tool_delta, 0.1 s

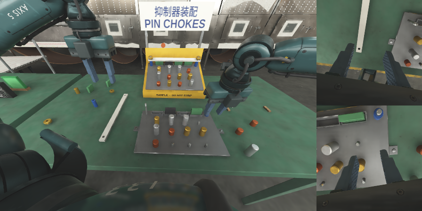R 202 266 283, -1 99 17, 100 -1 8, 37. L -182 158 328, -1 100 1, 99 1 -11, 51. Base. Head 23 40. Camera 1217, 0 64 77, 100 0 0

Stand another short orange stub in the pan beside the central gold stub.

R484552504501500492506 L500500500 B500500500
